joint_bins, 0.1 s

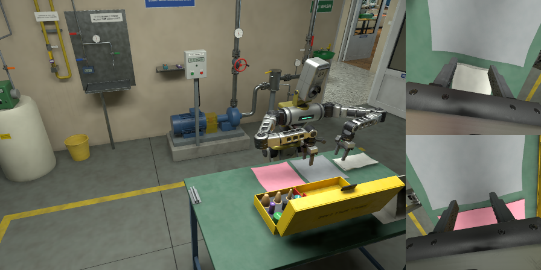R joints 86 44 -79 127 -87 93 -5, 335 -113 94, 1 11 -99, 100 -5 0, 59. L joints 98 42 -92 121 -81 84 -15, 356 107 98, 0 -11 -99, -100 7 0, 59. Torso joints 366. Base. Camera 1442 -1098 1037, -84 24 -49, 28 96 -2

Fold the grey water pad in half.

123 130 124 130 121 125 127 138 123 126 124 132 120 124 137 136 128 128 128 128
